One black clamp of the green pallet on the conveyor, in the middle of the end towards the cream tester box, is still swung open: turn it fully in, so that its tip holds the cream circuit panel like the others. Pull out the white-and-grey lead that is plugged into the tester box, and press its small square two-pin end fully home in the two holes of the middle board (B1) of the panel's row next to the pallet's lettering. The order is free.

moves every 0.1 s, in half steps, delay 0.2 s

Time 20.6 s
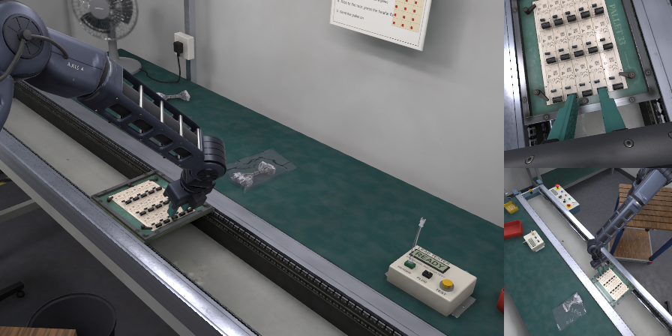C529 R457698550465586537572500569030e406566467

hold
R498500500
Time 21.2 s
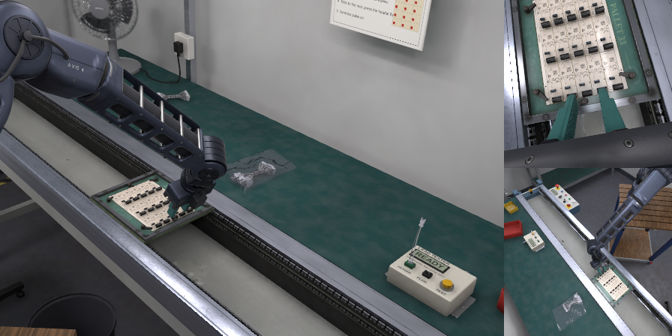C529 R457698551464586537572500569030e406566467

R498516500
R498514500e497510507
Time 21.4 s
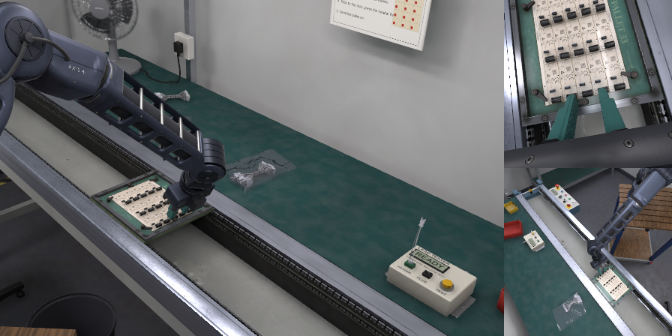C529 R457700550464586537572500569030e406567468

R500510502502500500500
R498508502504500503500
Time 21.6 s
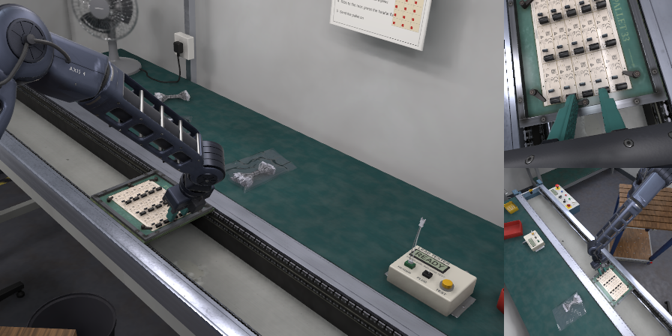C529 R456702550464586537572500569030e406568468

R498506502509500508500
R498504502514500513500
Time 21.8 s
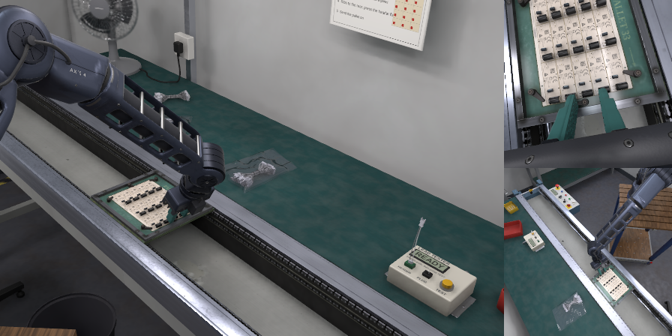C529 R456702551464586537572500569030e406569469

R497504504519500518500
R499504504523500521500
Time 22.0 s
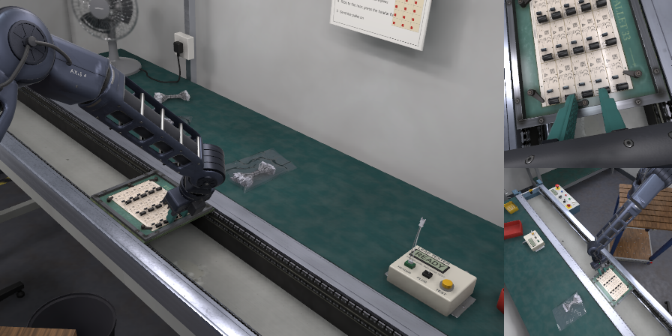C529 R456702551463584539572500569030e408568468

R501504506523500521500
R503502507521500520500
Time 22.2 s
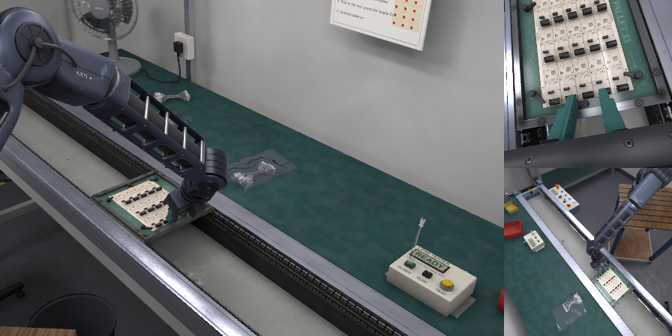C529 R456702551459580543572500569030e412569467

R503502507517500515500
R503502507514500513500
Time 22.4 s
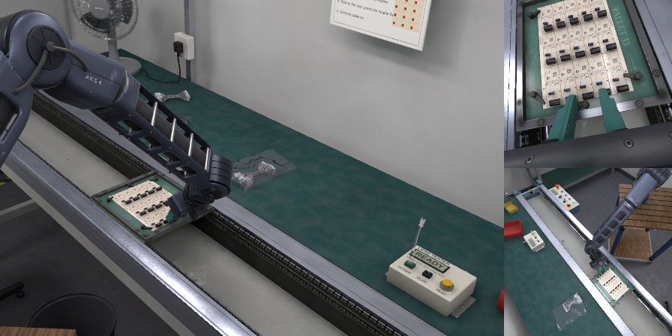C529 R456702551454575547572500569030e417569466

hold
R502500502
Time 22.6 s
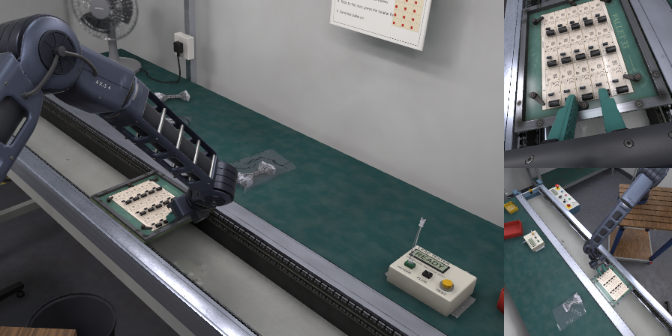C529 R456702551451571550572501570030e420570466

R500494500
R501488496502502500500
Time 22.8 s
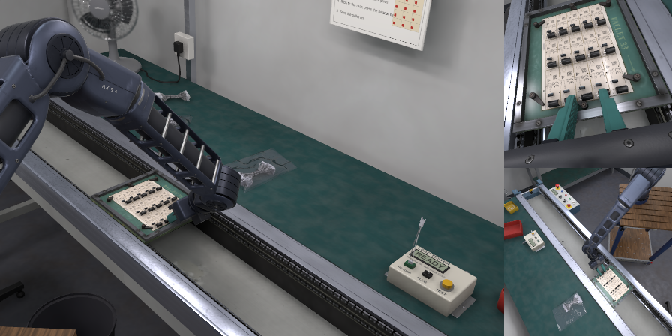C529 R456703552449569552572500570030e421571465

R505476493504502501500
R508468487
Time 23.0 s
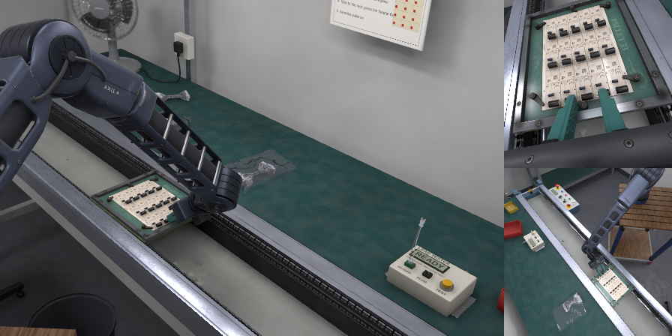C529 R456702552449568552572500570030e422570465

R510472490504500503500
R505482493
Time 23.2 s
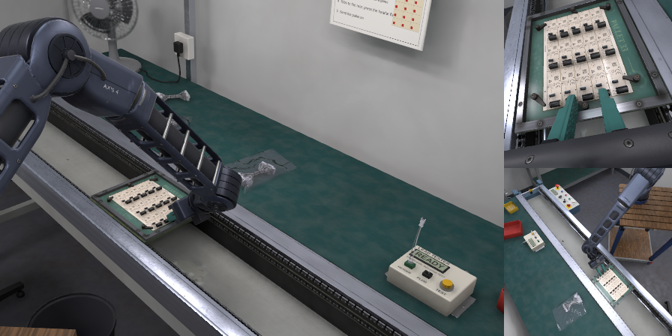C529 R456701551449568553572500569030e422569464

hold
hold
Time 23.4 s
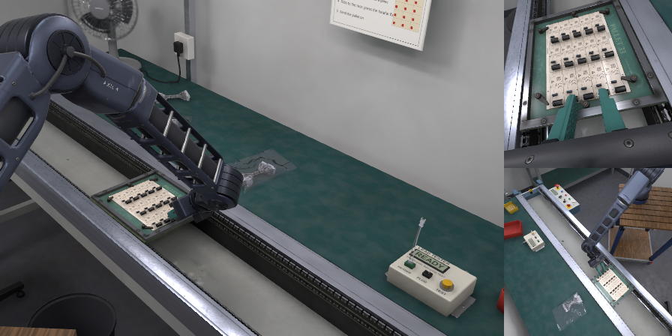C529 R457698550449567554572500569030e422568463

R500498500
hold
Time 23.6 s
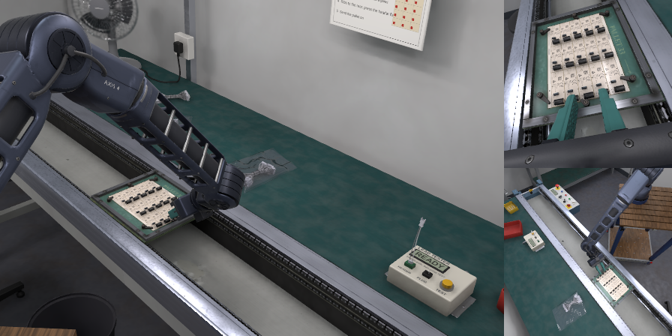C529 R457698550449567554572500569030e423567463

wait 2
R509490496498508500500
R522480492498520498500
R541462485496536497500e482456476
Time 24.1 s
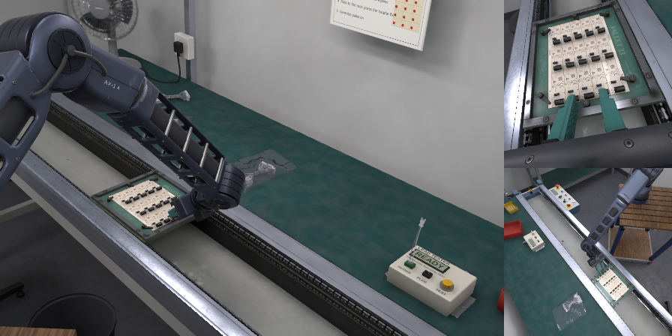C529 R457698550449567554572500569030e423567463

R561450481496550497500e476440467
R575442478494562497500e471434462
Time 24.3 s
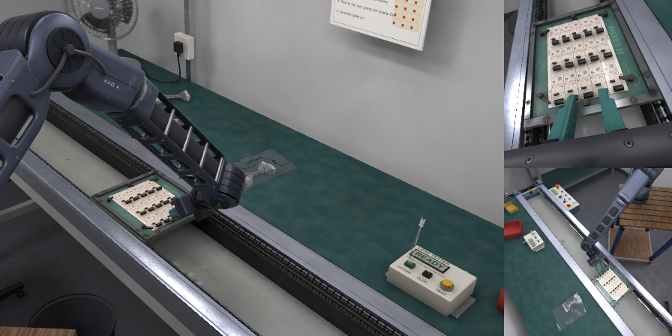C529 R459696550451567556575500566030e422565461

R586440475494570497500e471434460
R597446471494574497500e475440461
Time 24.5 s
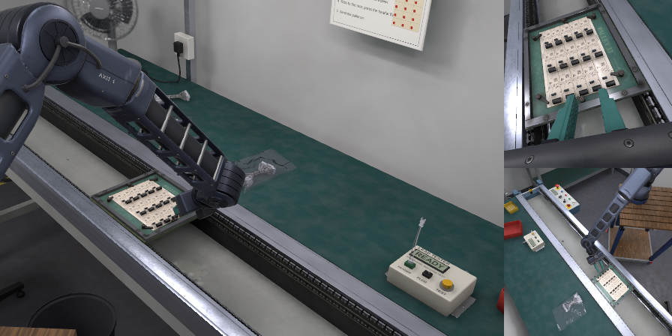C529 R463693548459568561583500556030e420560459

R601454472496576497500e478450467
R607464471496576497500e482462474
